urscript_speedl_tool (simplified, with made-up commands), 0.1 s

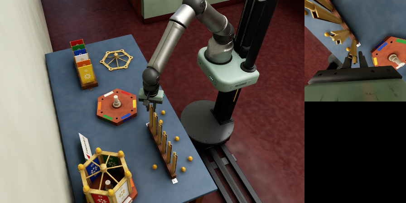R -7 1046 835, 0 100 0, -99 0 16, 21. Camera 1202, 0 76 64, 100 0 0

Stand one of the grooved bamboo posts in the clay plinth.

speedl(in_tool([0.000, 0.000, 0.000, 0.00, 0.00, 0.00]), a=5)
rq_move(255)
